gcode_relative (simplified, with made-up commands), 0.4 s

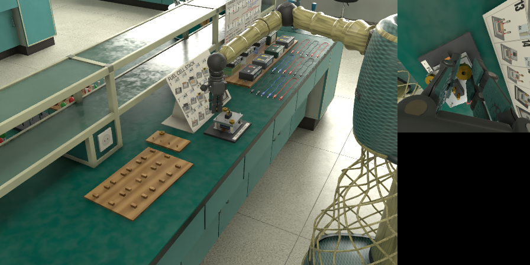R 752 -268 966, 1 0 -100, 39 -92 0, 21. Base. Camera 675 1483 1934, 8 -84 -53, -100 -9 0

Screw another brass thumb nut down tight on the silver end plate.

G91 G1 X-3.8 Y-3.9 Z-0.7 A0.0 B0.0 C0.9 S16.7
